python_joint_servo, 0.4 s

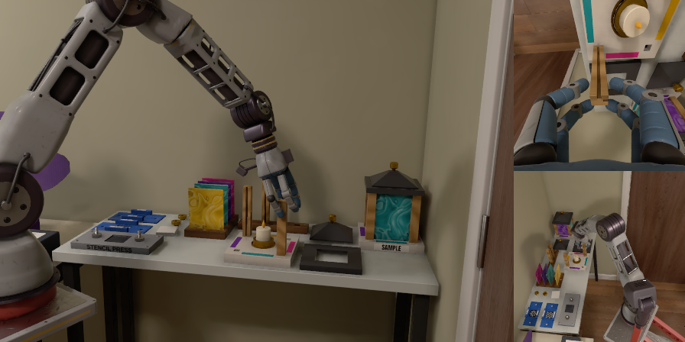R joints 20 28 104 -28 36 -21, 826 -271 147, 15 -35 -93, 93 38 0, 29, tips 18 -22 146, 18 23 146, -18 17 145, -18 -16 145. Torso joints 415. Base. Camera -138 -849 470, 80 56 -20, 57 -82 1
arm.servo_j([0.345, 0.489, 1.812, -0.494, 0.629, -0.362])
arm.gripper.move(0.029)
arm.move_thumb(0.018, -0.022, 0.146)
arm.move_index(0.018, 0.023, 0.146)
arm.move_middle(-0.018, 0.017, 0.145)
arm.move_ring(-0.018, -0.016, 0.145)
torso.move(0.415)
base.move(0.000, 0.000, 0.000)

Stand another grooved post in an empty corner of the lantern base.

arm.servo_j([0.341, 0.436, 1.762, -0.438, 0.722, -0.430])
arm.gripper.move(0.030)
arm.move_thumb(0.018, -0.023, 0.146)
arm.move_middle(-0.018, 0.023, 0.146)
arm.move_ring(-0.018, -0.023, 0.146)
